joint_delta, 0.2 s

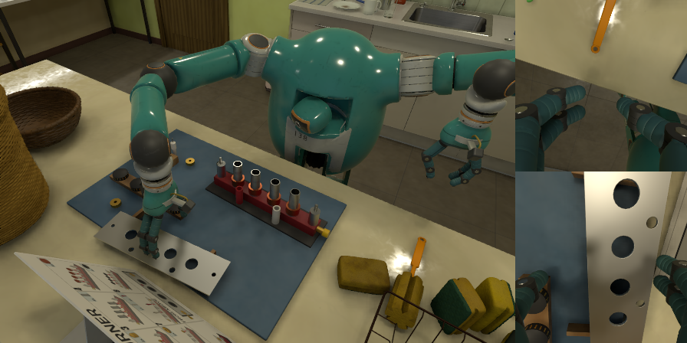R joints 91 56 -68 71 -90 90 -141, 591 -261 72, 5 0 -100, 100 -9 4, 111, tips 0 -65 145, 12 64 146, -12 63 146. L joints 126 102 -94 129 -64 91 -37, 319 314 191, 0 0 -100, 3 -100 0, 32, tips 0 25 145, 12 -24 147, -12 -24 147. Torso joints 469. Base. Camera 970 66 683, -71 -21 -67, -31 95 2

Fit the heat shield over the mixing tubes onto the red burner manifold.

R506501502498503508499499t500500500i500500500m500500500 L500500500500500500500501t500500500i500500500m500500500 B500500500
